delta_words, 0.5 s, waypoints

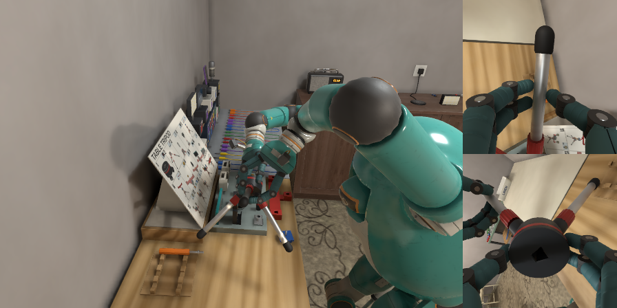R 63 492 740, -10 44 -89, -48 76 44, 56, tips 0 -39 145, 12 35 146, -12 34 146. L 46 435 614, -63 71 -31, -78 -55 31, 14, tips 0 16 145, 12 -15 147, -12 -16 147. Base. Camera 747, 1 47 88, 100 -1 0

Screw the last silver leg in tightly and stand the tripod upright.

R up 1 away 1 tipaway 0 close 15t500538487i500469490m500469490 L left 3 up 6 near 23 tipaway 18 tipright 29 open 28t500514500i500486500m500487500 B500500500
